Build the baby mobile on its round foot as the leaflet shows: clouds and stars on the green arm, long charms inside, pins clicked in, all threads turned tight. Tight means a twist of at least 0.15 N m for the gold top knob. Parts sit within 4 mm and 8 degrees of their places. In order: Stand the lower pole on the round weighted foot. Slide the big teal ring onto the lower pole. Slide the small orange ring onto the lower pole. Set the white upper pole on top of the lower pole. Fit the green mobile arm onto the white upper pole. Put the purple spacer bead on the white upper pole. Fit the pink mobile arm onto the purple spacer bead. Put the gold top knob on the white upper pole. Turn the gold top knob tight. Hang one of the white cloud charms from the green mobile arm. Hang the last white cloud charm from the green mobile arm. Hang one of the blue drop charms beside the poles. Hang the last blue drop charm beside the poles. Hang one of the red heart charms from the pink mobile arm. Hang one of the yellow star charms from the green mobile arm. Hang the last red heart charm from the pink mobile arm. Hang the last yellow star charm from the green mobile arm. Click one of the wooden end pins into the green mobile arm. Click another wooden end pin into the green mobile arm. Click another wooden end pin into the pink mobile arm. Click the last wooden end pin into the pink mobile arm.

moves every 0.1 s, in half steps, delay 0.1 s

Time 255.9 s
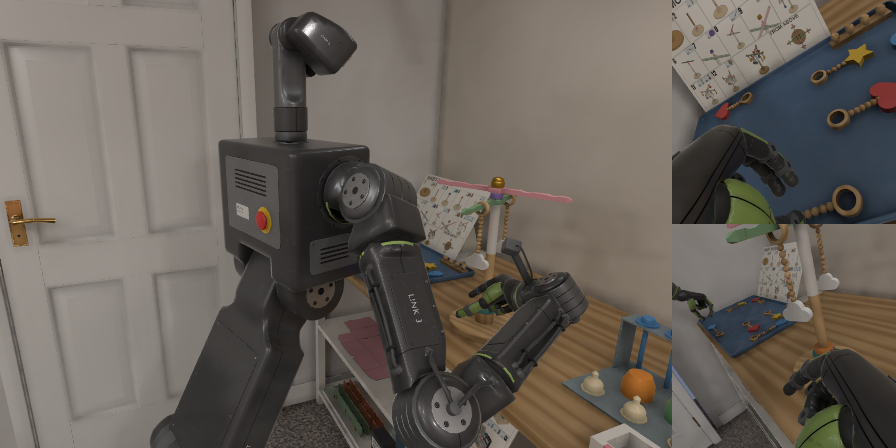C515 R568596457434560546552492585047t515504625i516589626m506543574r490540566l479539560e531593370 L512620637503600497414501449020t515470624i524435625m506435626r490460566l479461559e431574576

L512562508506514504500
L500538500
L499512496
L497498499
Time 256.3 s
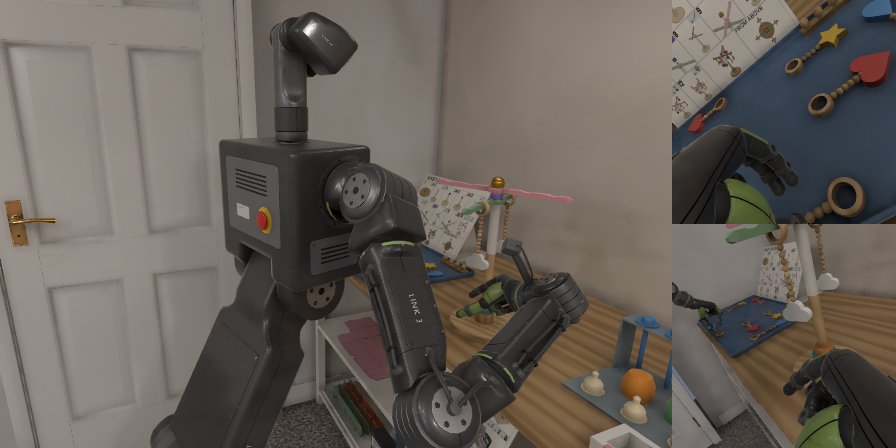C515 R568596457434560546552492585047t515504625i516589626m506543574r490540566l479539560e531593370 L515630639499600500409500459022t515471625i524435625m506435626r490460566l479461560e441577576

hold
hold
hold
hold
L499496498
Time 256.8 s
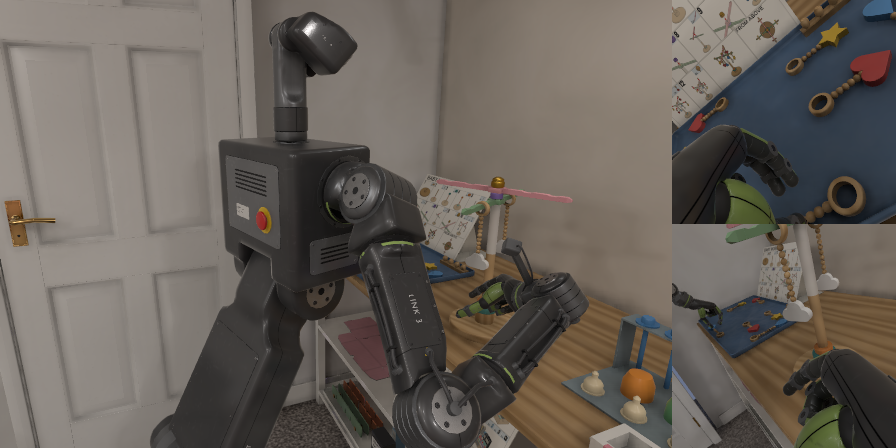C515 R568596457434560546552492585047t515504625i516589626m506543574r490540566l479539560e531593370 L515630639500600501409500459022t515472625i524435625m506435626r490460566l479461560e441577576

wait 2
L495512498499502498500
L492526497
L494528496
L499524496
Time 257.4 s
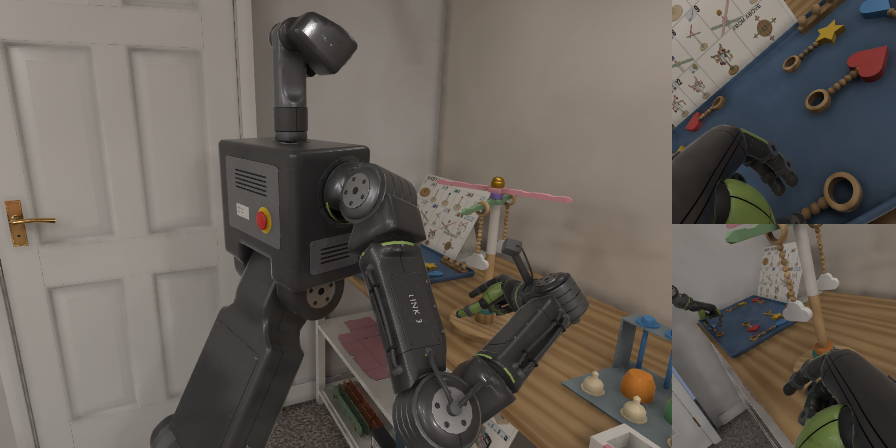C515 R568596457434560546552492585047t515504625i516589626m506543574r490540566l479539560e531593370 L514633639500600500409500459022t515472625i524435625m506435626r490460566l479461560e441578575

L502518499
L503512501
L503508501
L502506499
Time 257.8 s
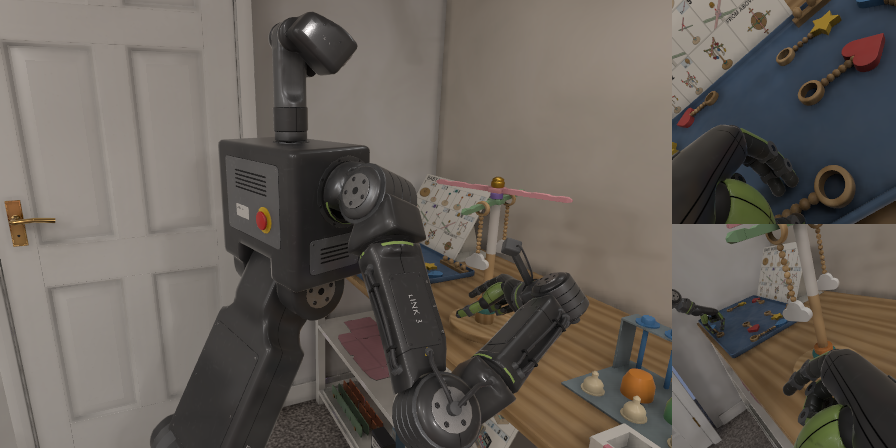C515 R568596457434560546552492585047t515504625i516589626m506543574r490540566l479539560e531593370 L514638639500600500409500459022t515472625i524435625m506435626r490460566l479461560e443580575

hold
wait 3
Lt501500499
L497500499
hold
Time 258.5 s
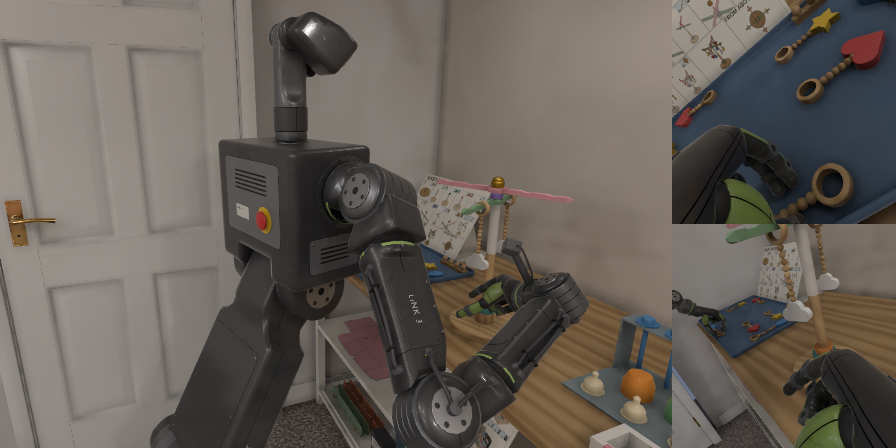C515 R568596457434560546552492585047t515504625i516589626m506543574r490540566l479539560e531593370 L515639639500600500409500460022t515472624i524435625m506435626r490460566l479461560e444580574

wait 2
Lt500497501i500505500m500505500
hold
Lt500496500i500505500m500506500
L499500498t500494500i500505500m500506500
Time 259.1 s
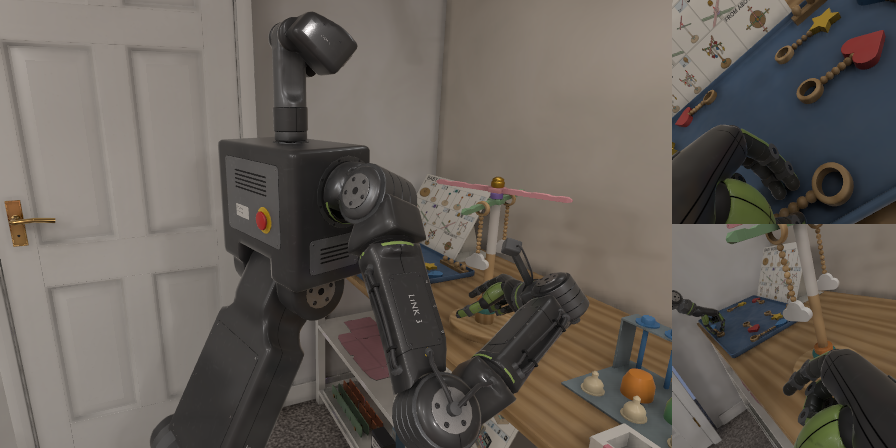C515 R568596457434560546552492585047t515504625i516589626m506543574r490540566l479539560e531593370 L514639639500600500409500459017t515471625i524439625m506439626r490460566l479461560e444580574

Lt500494500i500505500m500506500
Lt500494500i500506500m500506500
Lt500493500i500506500m500506500
Lt500496499i500503500m500502499
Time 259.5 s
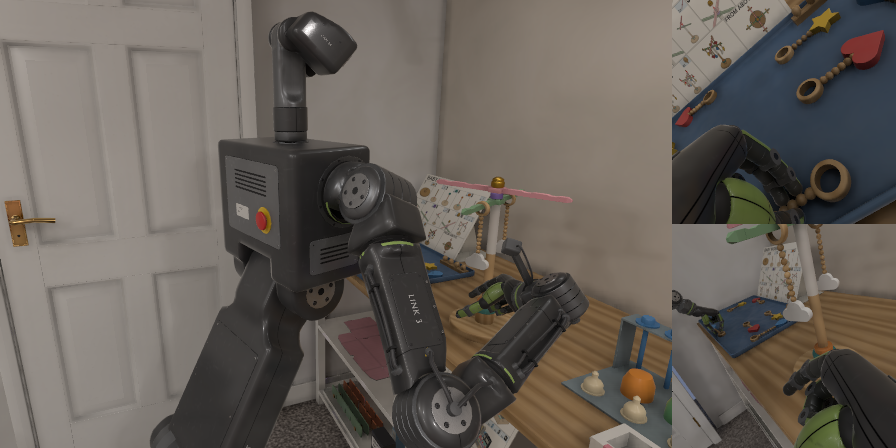C515 R568596457434560546552492585047t515504625i516589626m506543574r490540566l479539560e531593370 L514639639500600500409500459007t515467625i524445626m507445626r490460566l479461560e444580574

Lt500491497i499502498m499503497r500500499l500500499
Lt501487495i498504497m499505496r500500497l500500497
Lt501485495i498505498l501500497
L499500498500500500500i499506498m500506497r500500497
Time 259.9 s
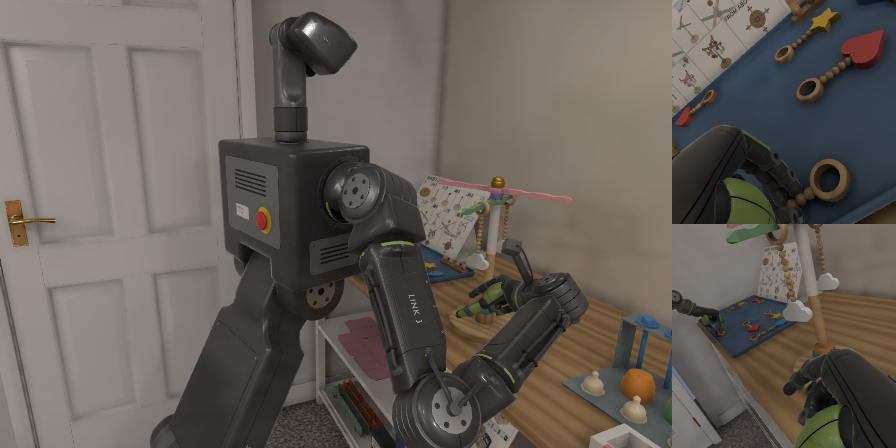C515 R568596457434560546552492585047t515504625i516589626m506543574r490540566l479539560e531593370 L514639639500600500409500459005t515466625i524445625m506446625r490460564l478461558e444580574

L499484498t501487496i499506498r500500497l501499498
L499454498l501499498
L506422489494498496500r500500497l500500498
L517404467483496489500l500500498
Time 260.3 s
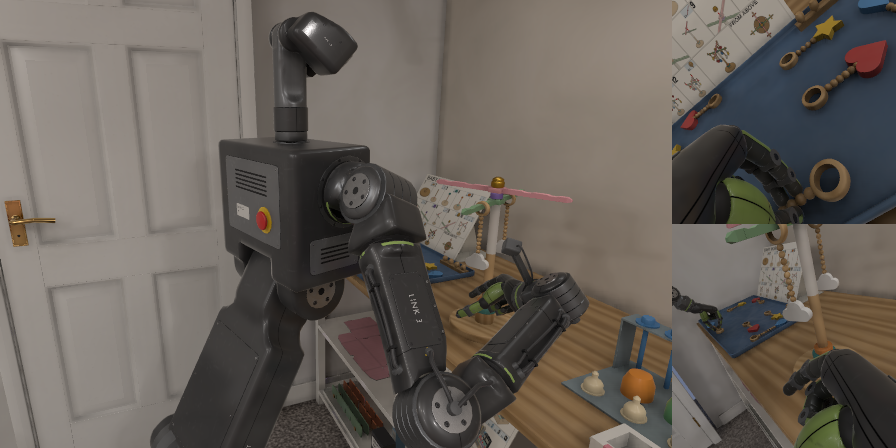C515 R568596457434560546552492585047t515504625i516589626m506543574r490540566l479539560e531593370 L515633639500600500409500459005t515465625i524445625m507446625r490460561l479460555e443579575

L529404443471494481500r500499497l500500498
L540412426462492474500
L546420415456490470500r500499498l500499498
L547422413455490468500
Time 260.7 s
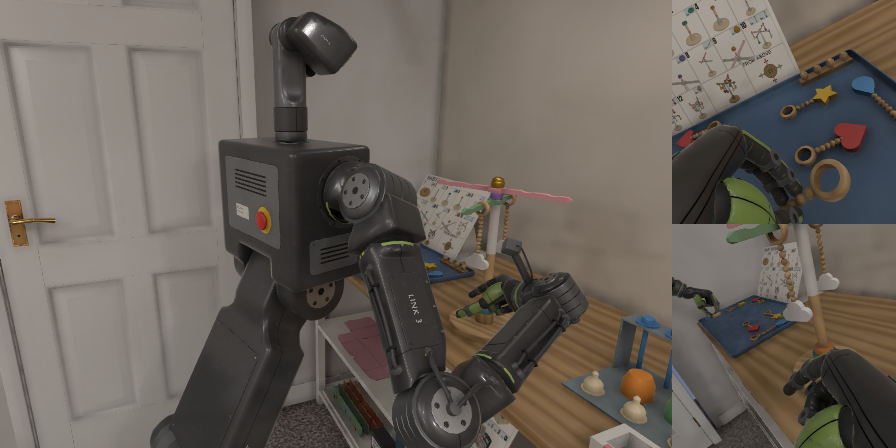C515 R568596457434560546552492585047t515504625i516589626m506543574r490540566l479539560e531593370 L523613625516596478411504454005t515465625i524445625m507446625r490459558l479460553e438576576

L547426411453490469500
L549426410453490469500r499499499l500499499
L549426410455490468500
L548428408456490470500
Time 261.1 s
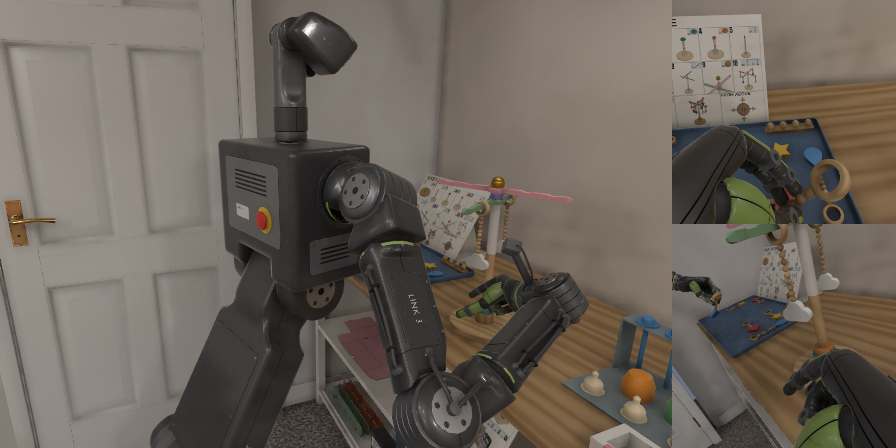C515 R568596457434560546552492585047t515504625i516589626m506543574r490540566l479539560e531593370 L534596605540577450417507445005t515465625i524445625m507446625r490458557l478459551e437581573

L548430408454492471500
L550430407456492470500
L550432407456490470500
L550432407456490470500
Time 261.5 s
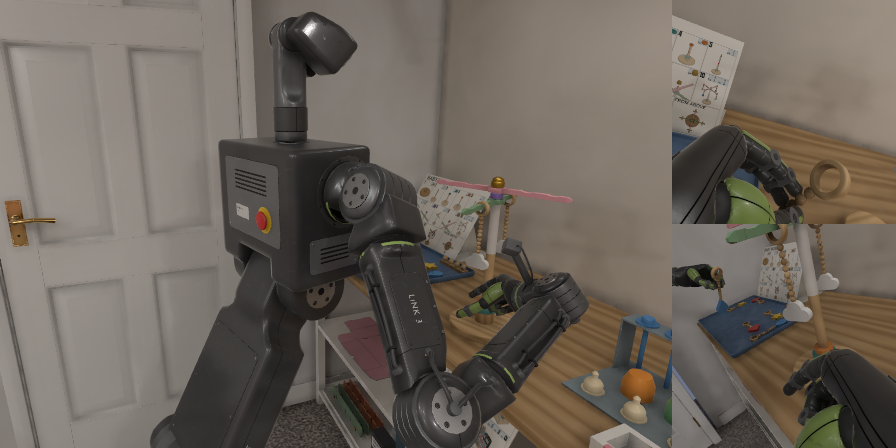C515 R568596457434560546552492585047t515504625i516589626m506543574r490540566l479539560e531593370 L546580584558547433423505437005t515465625i524445625m507446625r490458556l478458551e438588567

L549432406456492470500
L551432405456492470500
L548444415465492475500
L543464434477494485500
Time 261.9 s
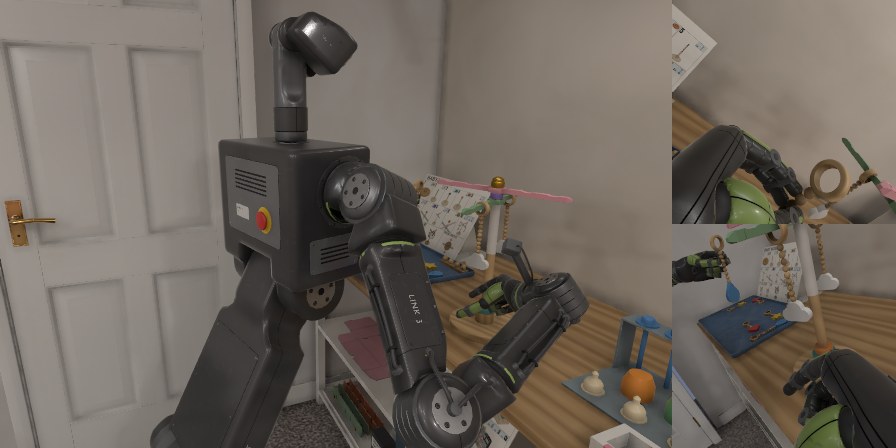C515 R568596457434560546552492585047t515504625i516589626m506543574r490540566l479539560e531593370 L558565564569510428428500431005t515465625i524445625m507446625r490458556l478458551e445598558

L529482459488498492500
L512492482
hold
hold
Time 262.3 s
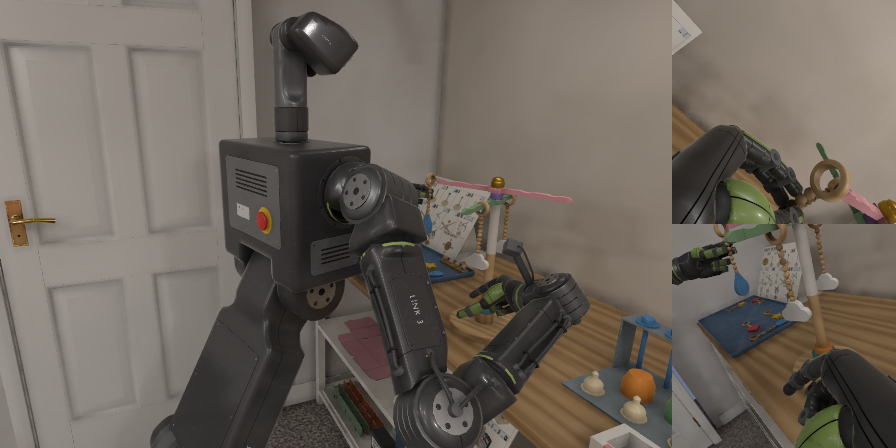C515 R568596457434560546552492585047t515504625i516589626m506543574r490540566l479539560e531593370 L564561556571501429429499429005t515465625i524445625m507446625r490458556l478458551e451602552

hold
hold
hold
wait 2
L509500486503498497500
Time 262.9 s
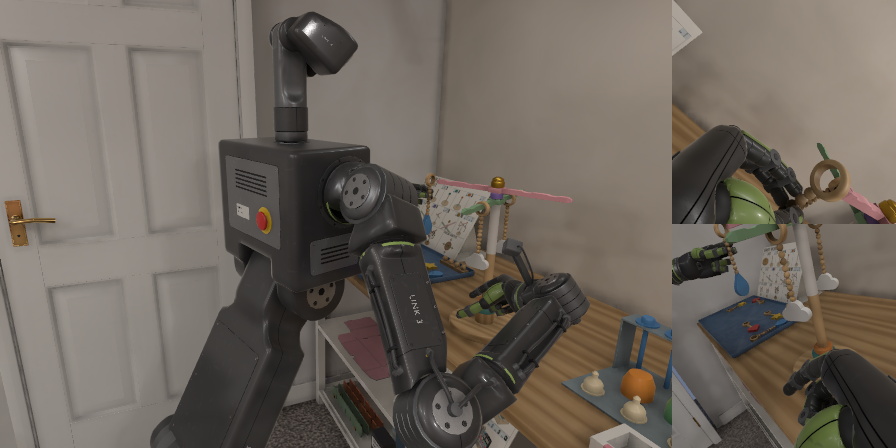C515 R568596457434560546552492585047t515504625i516589626m506543574r490540566l479539560e531593370 L563561556570501429429499430005t515465625i524445625m507446625r490458556l478458551e451602552

L521500472504498494500
L531498464502498495500
L534498461
L541498456
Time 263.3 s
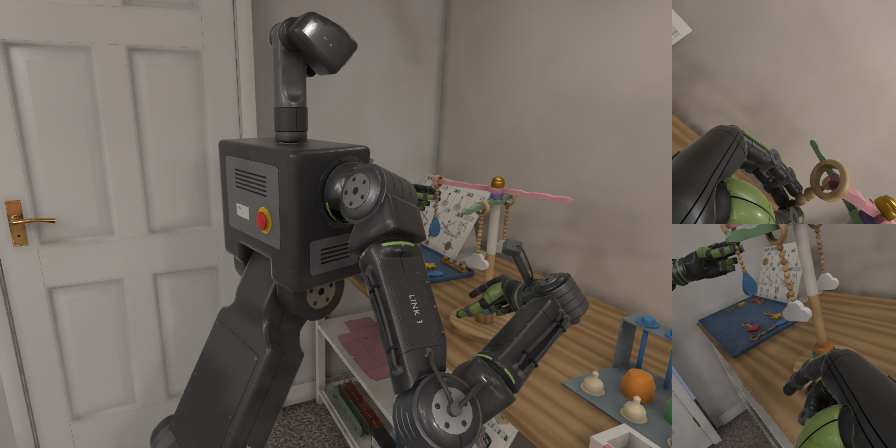C515 R568596457434560546552492585047t515504625i516589626m506543574r490540566l479539560e531593370 L569561551571500430430502429005t515465625i524445625m507446625r490458556l478458551e455604549

L547498449
L550498446e551504471
L549498449e540498487
L535504463e522492502
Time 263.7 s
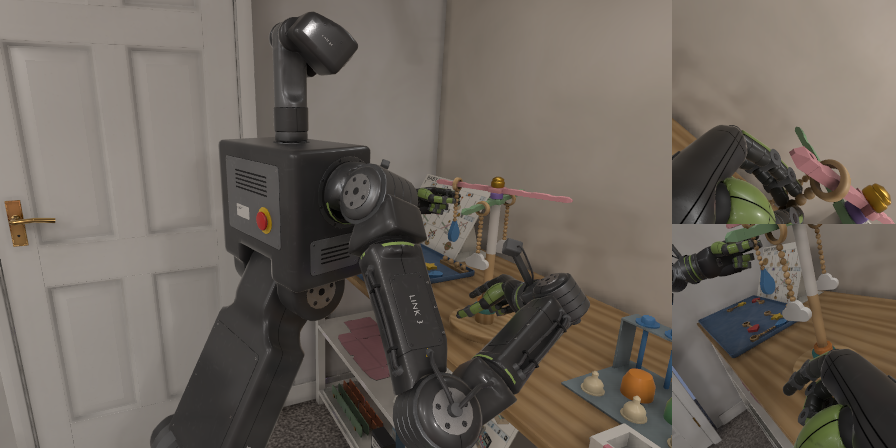C515 R568596457434560546552492585047t515504625i516589626m506543574r490540566l479539560e531593370 L580561540571500430430502429005t515465625i524445625m507446625r490458556l478458551e465605543

L521508477e508492510
L507508491e501496508
hold
L497498499
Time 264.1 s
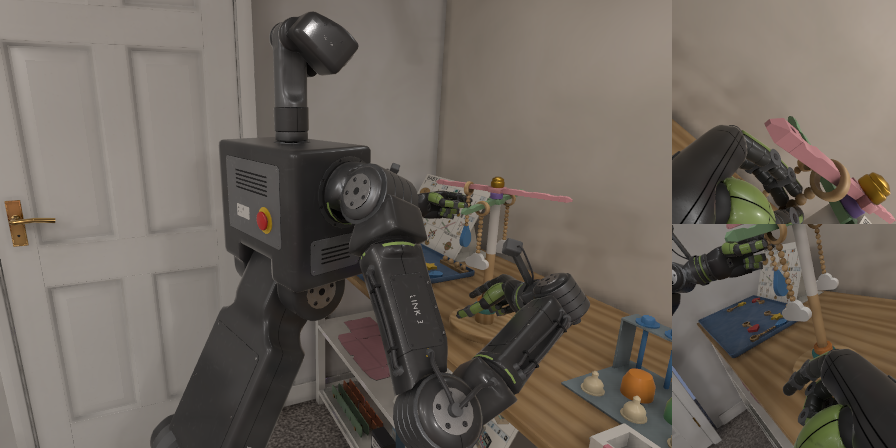C515 R568596457434560546552492585047t515504625i516589626m506543574r490540566l479539560e531593370 L584563535572500430430502428005t515465625i524445625m507446625r490458556l478458551e468604544

L497498499
Lt502490497i499505498m499504498r500499499
Lt501497499i500502499m500501499r500499500
Lt500501500i500499500m500499500r500501500
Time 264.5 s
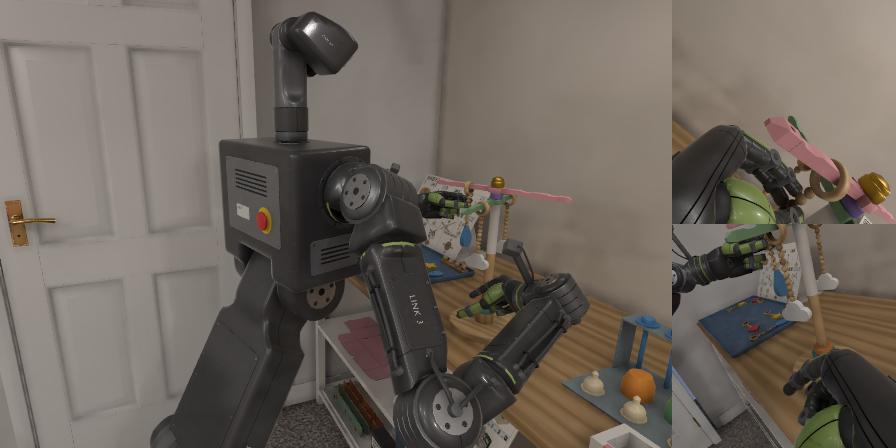C515 R568596457434560546552492585047t515504625i516589626m506543574r490540566l479539560e531593370 L584563535572500430430502428005t515466625i524445625m506445625r490457556l478458551e468604544

Lt500503500i500497500m500497500r500501500
Lt500505500i500495500m500495500
Lt500512500i500486500m500486500r500501504l500501504
Lt500508500i500488500m500488500l500501503
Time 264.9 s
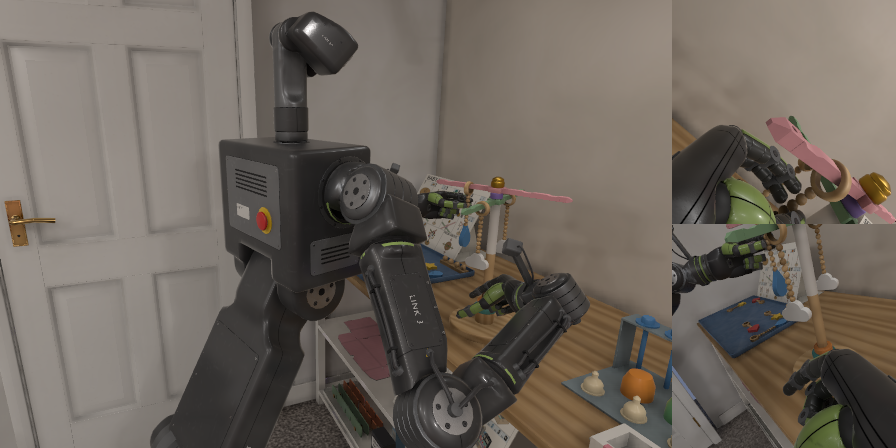C515 R568596457434560546552492585047t515504625i516589626m506543574r490540566l479539560e531593370 L584563535572500430430502428015t515470625i524441625m507441625r490458556l478458551e468604544

Lt500504500r500501507l501502505
Li500498500m500498500l500500503
Lt500499500r500500504l500500503
Lr500500502l500500502
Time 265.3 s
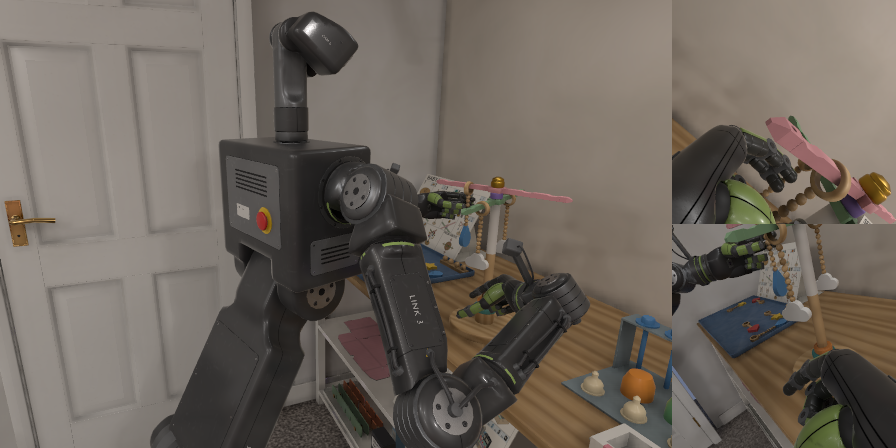C515 R568596457434560546552492585047t515504625i516589626m506543574r490540566l479539560e531593370 L584563535572500430430502428031t515477625i524430625m507431625r490460564l478460556e468604544

Lr500500502
Ll501500501
Ll501500501
hold
Ll500501501
hold
hold
L496496501
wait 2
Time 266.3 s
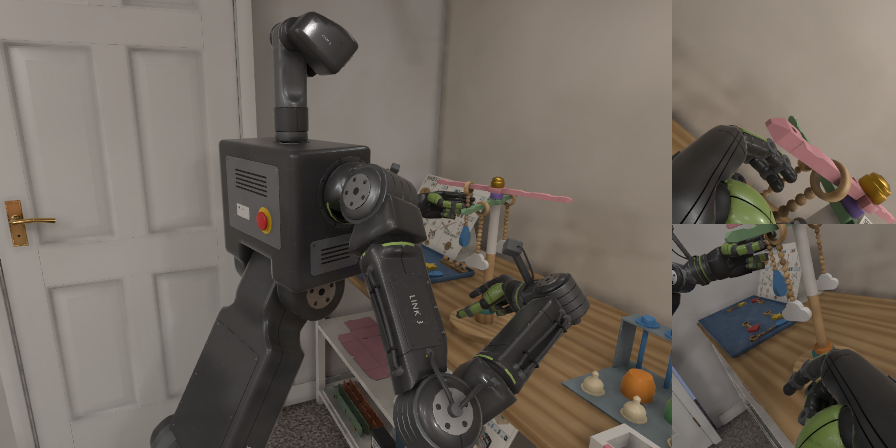C515 R568596457434560546552492585047t515504625i516589626m506543574r490540566l479539560e531593370 L584563535572500430430502428031t515476625i524430625m507431625r490460566l478461559e468604544

hold
R461516487511494489500 L479498517
R422538477522488480500 L458498536
R394550471528484474500 L439498554
R385554470533480468500 L429498566
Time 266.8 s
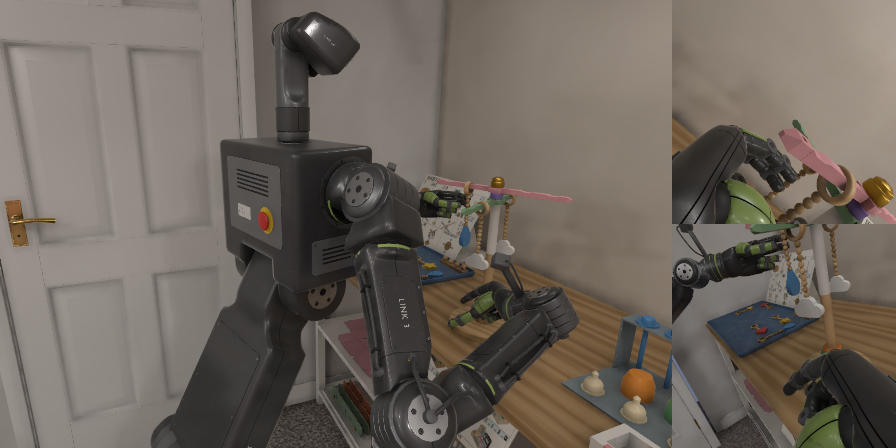C515 R561600455437560548548481586047t515504625i516589626m506543574r490540566l479539560e520595370 L581563539572500430430502428030t515476625i524430625m507431625r490460566l478461559e464603547

R382556473533476463500 L428498573
R386556478533474463500 L430498573
R401548483528474468500 L440498560
R422536488522478474500e454470492 L455498545
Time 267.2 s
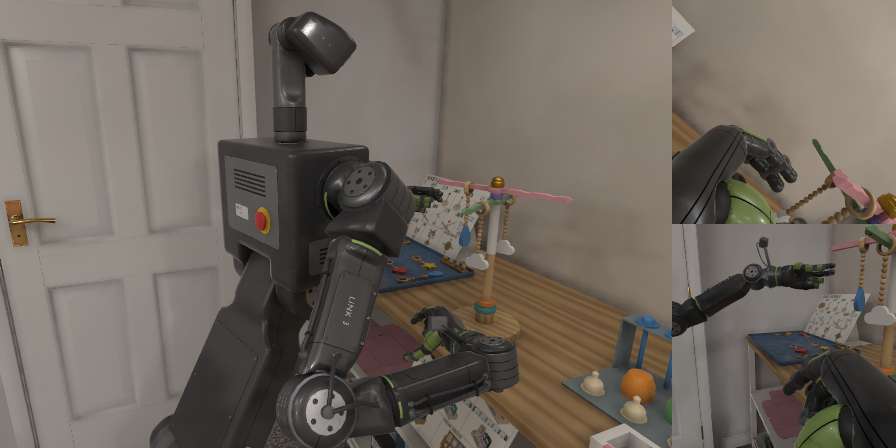C515 R536613449445563554525451583047t515504625i516589626m506543574r490540566l479539560e491593375 L565563554572500430430502428030t515476625i524430625m507431625r490460566l478461559e447598558

R458520493513488484500e485476482 L479498523
L496498506
R502500499500498500500
L502500499
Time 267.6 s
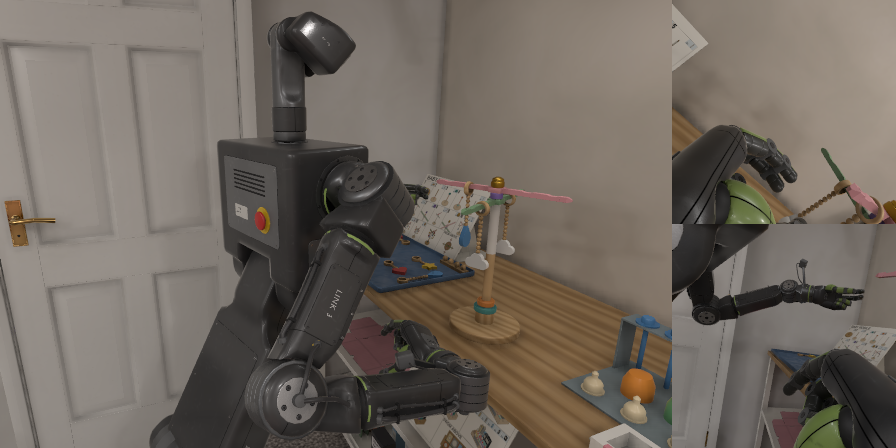C515 R525618447448565556510440579047t515504625i516589626m506543574r490540566l479539560e484589374 L559562560571500430430502429030t515476625i524430625m507431625r490460566l478461559e440595561

R500498500
hold
Rt500498500i500503500m500500504
Rt500494500i503508500m499505523
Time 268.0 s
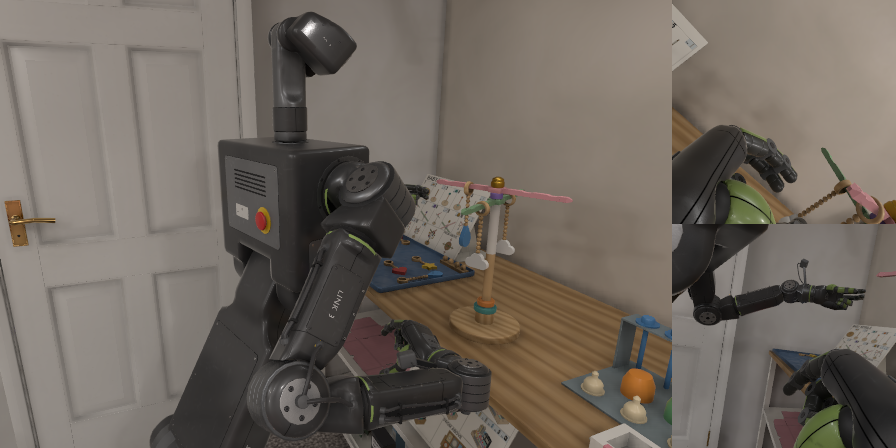C515 R525618447447565555510440579047t515504625i516589626m506543574r490540566l479539560e485589373 L559563560571500430430502429030t515476625i524430625m507431625r490460566l478461559e440595561

Rt500488500i506513500m498529544
Rt500487498i506513498m498552542
Rt500491498i505507498m499554524
Rm503532505
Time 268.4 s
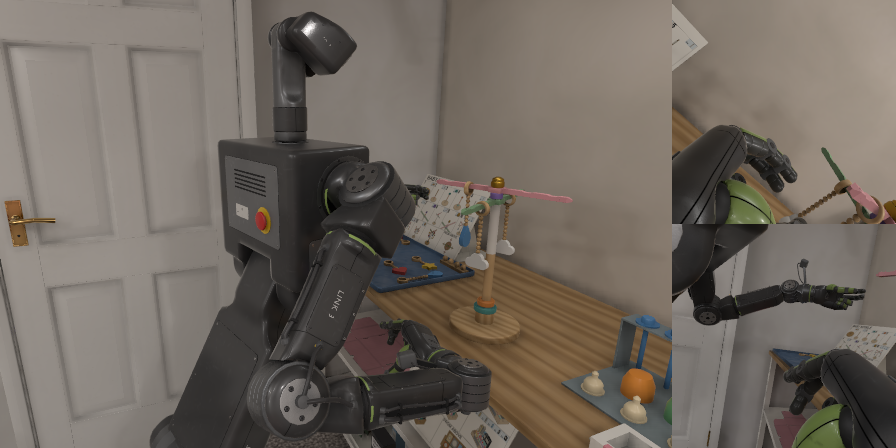C515 R525618447447565555510440579087t515491624i522603625m504582624r490540566l479539560e485589373 L559563560571500430430502429030t515476625i524430625m507431625r490460566l478461559e440595561

Rm502515500
hold
hold
B500501502
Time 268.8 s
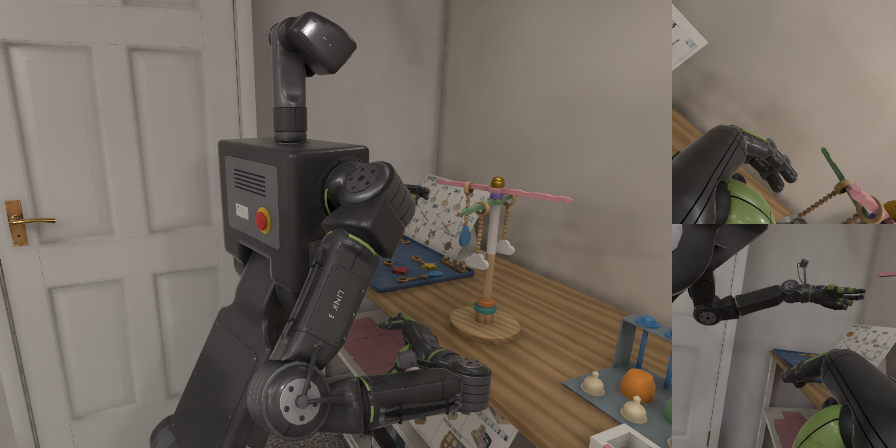C515 R525618447447565555510440579096t515488623i523601626m506606625r490540566l479539560e485589373 L559563560571500430430502429030t515476625i524430625m507431625r490460566l478461559e440595561

B502504510
B505509523
B508516538
B511522551
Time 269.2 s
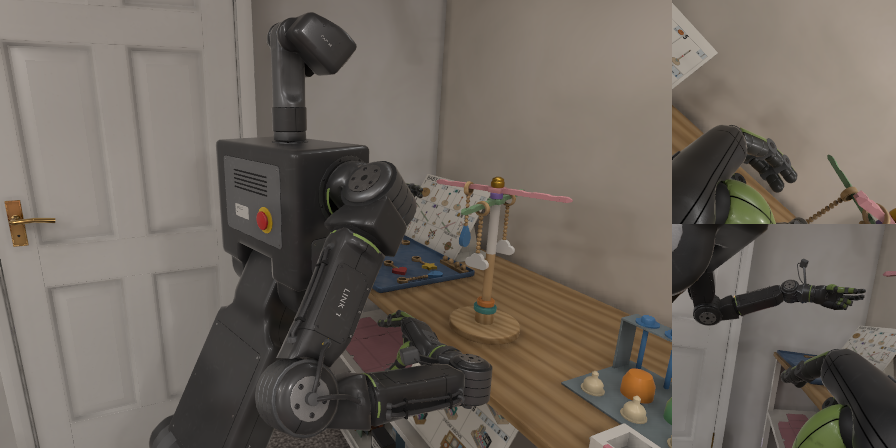C515 R525618452445564553506440580096t515488623i523601626m506606625r490540566l479539560e487589376 L554562566575500434434502425030t515476625i524430625m507431625r490460566l478461559e437595562

B513526560
B514528567
B514530572
B514531573
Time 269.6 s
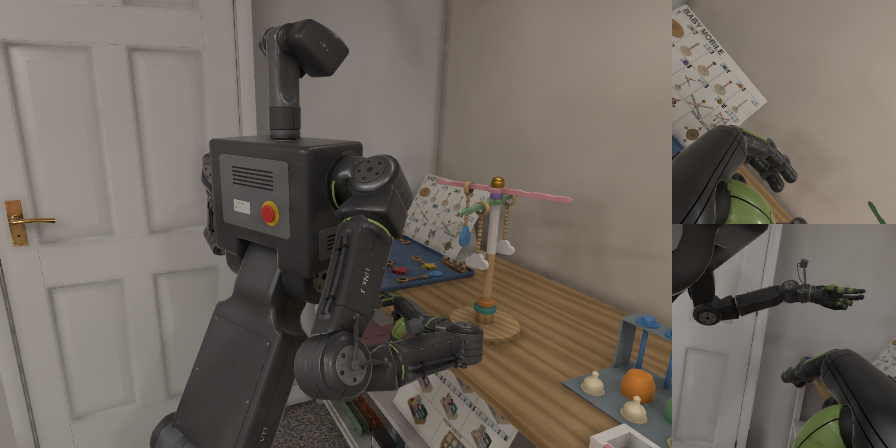C515 R523618475436565541491440579096t515488623i523601626m506606625r490540566l479539560e499589391 L529563592586500449449502414030t515476625i524430625m507431625r490460566l478461559e416595565

B514530570
B513527564
B511524556
B509519545
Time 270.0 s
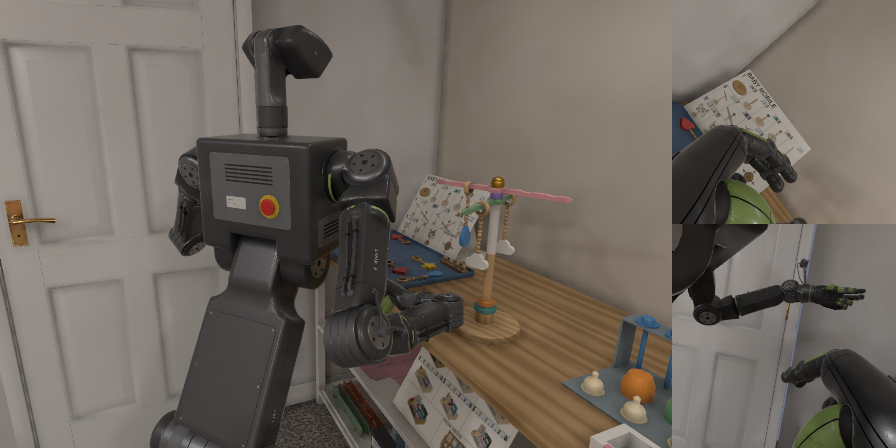C515 R515618498429565527475440576096t515488623i523601626m506606625r490540566l479539560e509589411 L497563614595500467467502406030t515476625i524430625m507431625r490460566l478461559e392595564

B507513531
B504507516
hold
hold
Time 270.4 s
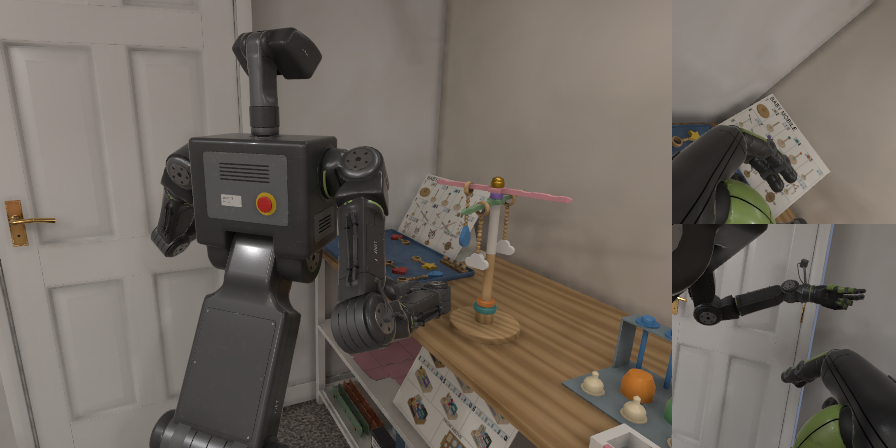C515 R510618507427565521469440574096t515488623i523601626m506606625r490540566l479539560e512589422 L483563621597500475475502403030t515476625i524430625m507431625r490460566l478461559e380595562

hold
hold
hold
hold
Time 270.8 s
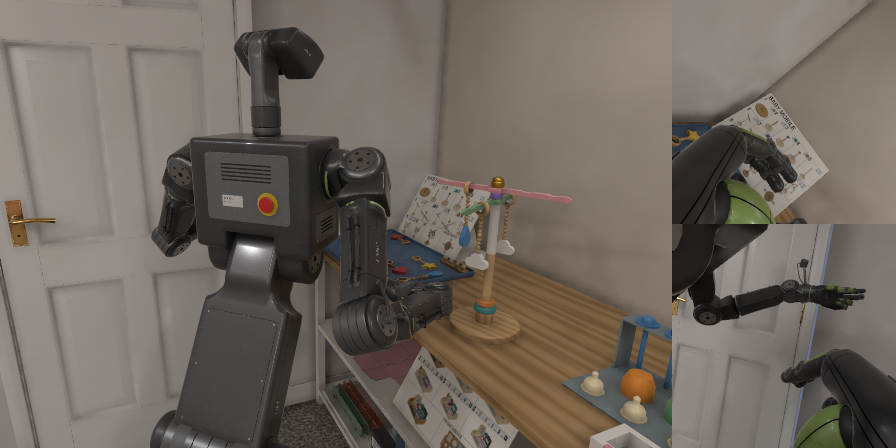C515 R511618506427565522469440574096t515488623i523601626m506606625r490540566l479539560e512589422 L484562620597500475475502403030t515476625i524430625m507431625r490460566l478461559e380595562

hold
hold
hold
R498510518511490485500t500510502i501497500m500494500
R498522537524478469500t500517502i501491500m500488500
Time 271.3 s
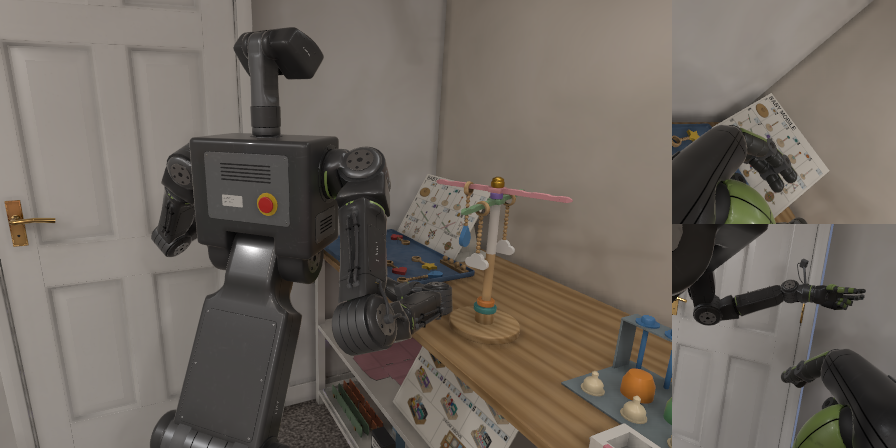C515 R510618506427565522468440573096t515489623i523601626m506606625r490540566l479539560e512589422 L484563620597500475475502403030t515476625i524430625m507431625r490460566l478461559e380595562

R500528554531472458500t500515501i500493499m500488500
R502526566532472451500t500511500i500496498m500488500
R511520582529478443500t500510499i500493499m500488500
R523512596526486440500t500513500i500489500m500488500
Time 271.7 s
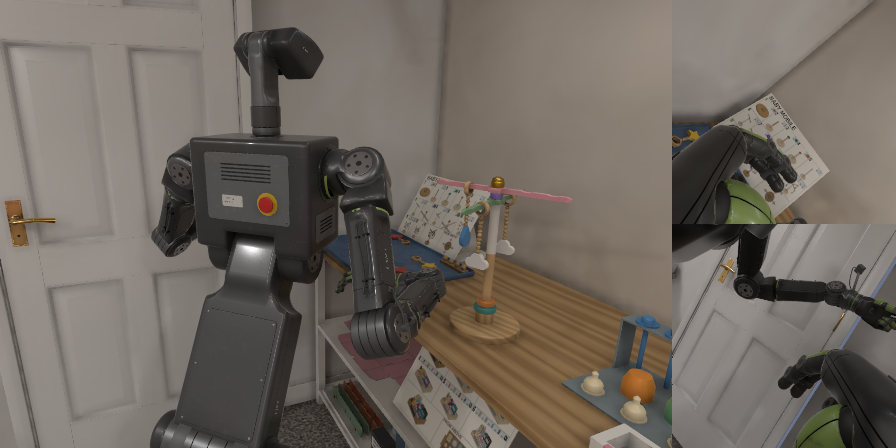C515 R511625519448581525435442549069t515507625i524591625m506590625r490540566l479539560e520597431 L484563621597500475475502403030t515476625i524430625m507431625r490460566l478461559e380595562

R536502604520500441500t500512500i500488500m500488500e537540573
R549494608512514444500t500510500i500488500m500488500e528536577
R559488608506528448500t500509500i500488500m500488500e522532579
R569484604501540452500t500508500i500488500m500489500e516530584
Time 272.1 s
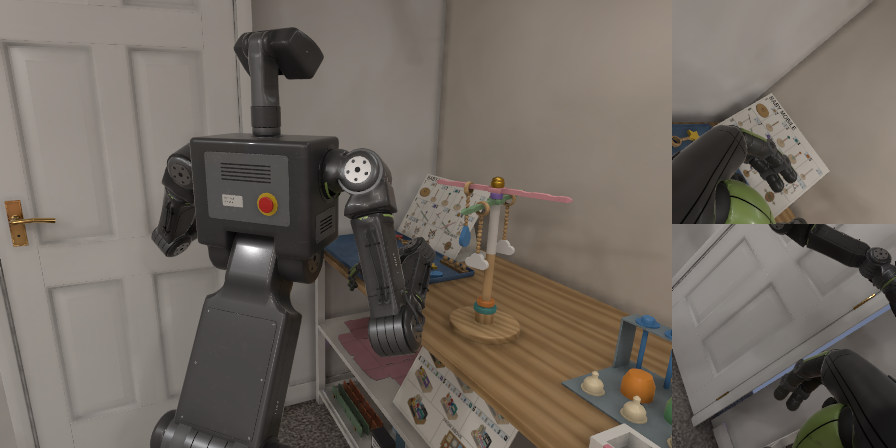C515 R522626543487593536416471546039t515521625i524576626m506574625r490540566l479539560e529606447 L484563621597500475475502403030t515476625i524430625m507431625r490460566l478461559e380595562

R575482599495548461500t500508498i500495499m500495498r500500499l500500499e507528594
R579480598491552471500t500502500i500496500m500497500e506524607
R584484598488552485500t501510498i499494499m500495499e511514622
R586486599484550498500t502524492i498486497m500488496r500500497l500500497e521502631
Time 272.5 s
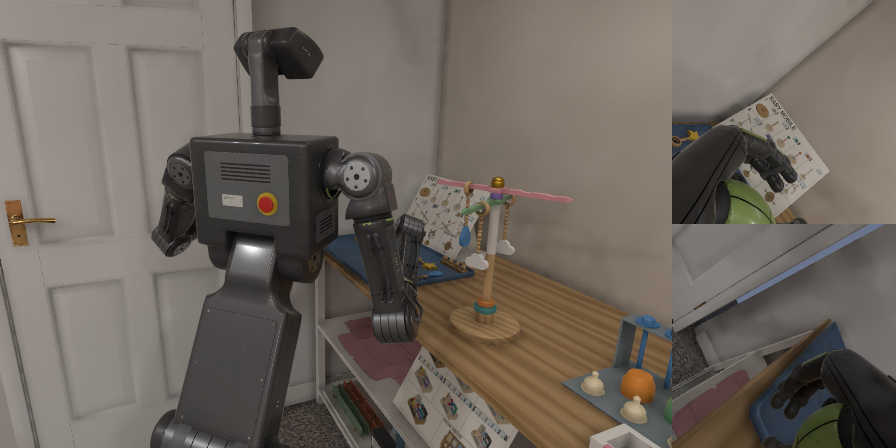C515 R540622565524593529432495574023t515529624i524567625m506566625r490540566l479539559e532612468 L484563621597500475475502403030t515476625i524430625m507431625r490460566l478461559e380595562

R584488600480542514500t500505499i500497499m500497499r500501500l501500500e554480631
R583492603479532528500t499490503i501505501m500505502r500500501l500500501e566462629
R579500598480524536500
R567510588481518540500
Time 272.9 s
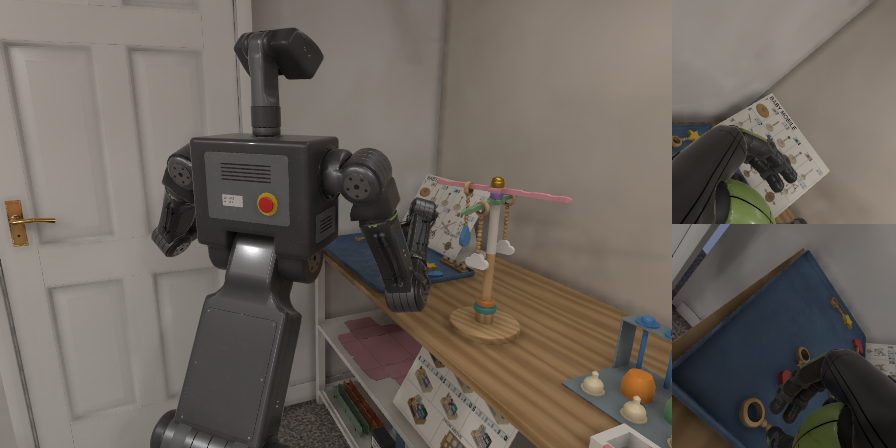C515 R558621587517598507456501590015t515534623i523563625m506563624r490540565l479539559e542608496 L484563621597500475475502403030t515476625i524430625m507431625r490460566l478461559e380595562

R540532557488510530500
R513552523
R500544500t500499500
R496518495
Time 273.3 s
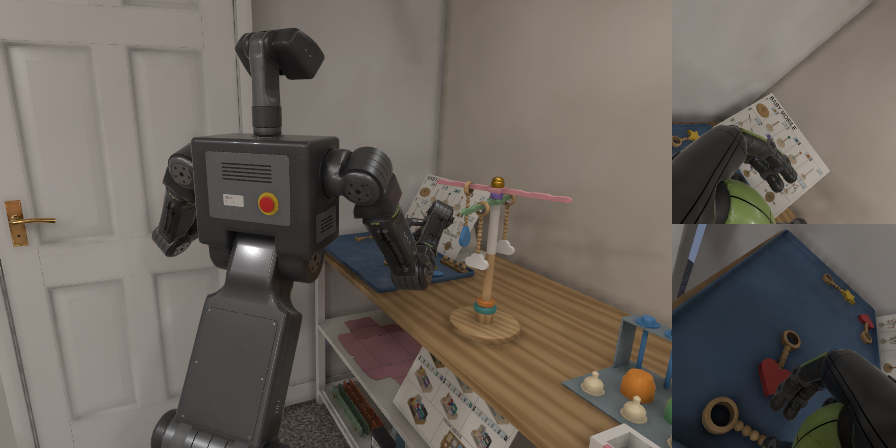C515 R565629597501600499461501592022t515529625i524565625m506565625r490540566l478539559e547601512 L484563621597500475475502403030t515476625i524430625m507431625r490460566l478461559e380595562

hold
hold
R499500498
hold
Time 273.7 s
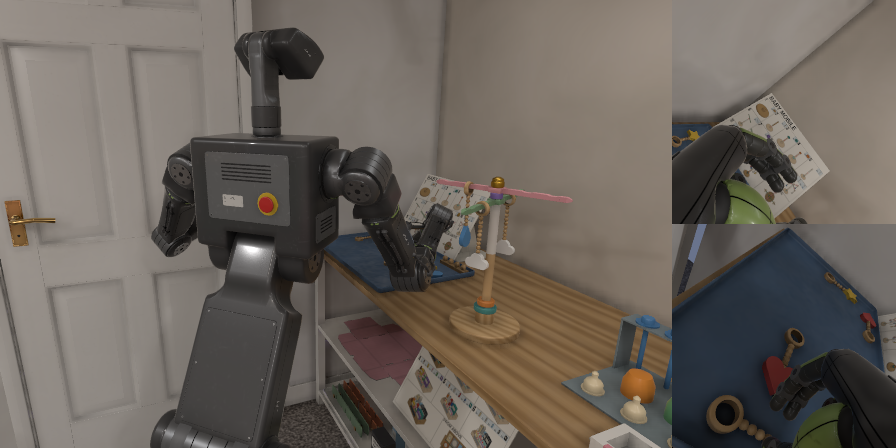C515 R565630597501600500461500592022t515528624i524565625m506565625r490540566l478539559e547601511 L484563621597500475475502403030t515476625i524430625m507431625r490460566l478461559e380595562

hold
R500498494
hold
hold
